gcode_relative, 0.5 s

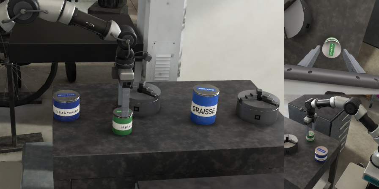R 658 4 99, 0 0 -100, 0 -100 0, 82. Camera 417 -1531 900, 18 88 -43, 98 -17 6

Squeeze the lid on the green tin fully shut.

G91 G1 X0.0 Y0.0 Z0.0 A0.0 B0.0 C0.0 S42.3
